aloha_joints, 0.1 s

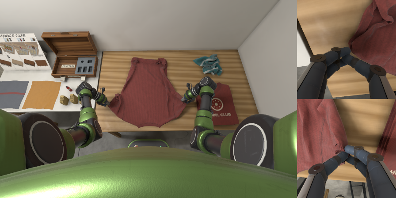R joints 18 4 77 34 -103 60, 445 -278 101, 0 0 -100, 22 -98 0, 0, tips 0 -5 146, 12 5 147, -12 5 147. L joints 25 11 60 30 -97 46, 442 330 47, 1 0 -100, -25 -97 0, 0, tips 0 0 139, 12 -1 144, -12 -1 144. Torso joints 841. Base. Head 0 68. Camera 90 0 1021, 37 0 -93, 0 -100 0
[0.442, 0.185, 1.043, 0.526, -1.695, 0.811, 0.00, 0.000, 0.000, 0.139, 0.012, -0.001, 0.144, -0.012, -0.001, 0.144, 0.322, 0.077, 1.348, 0.600, -1.792, 1.050, 0.00, 0.000, -0.005, 0.146, 0.012, 0.005, 0.147, -0.012, 0.005, 0.147, 0.841, 0.000, 0.000, 0.000, -0.002, 1.185]

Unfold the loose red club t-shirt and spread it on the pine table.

[0.446, 0.190, 1.034, 0.527, -1.690, 0.813, 0.00, 0.000, 0.005, 0.142, 0.012, -0.003, 0.146, -0.012, -0.004, 0.147, 0.385, 0.125, 1.216, 0.566, -1.748, 0.951, 0.00, 0.000, 0.025, 0.126, 0.012, -0.019, 0.133, -0.012, -0.020, 0.133, 0.841, 0.000, 0.000, 0.000, -0.002, 1.184]
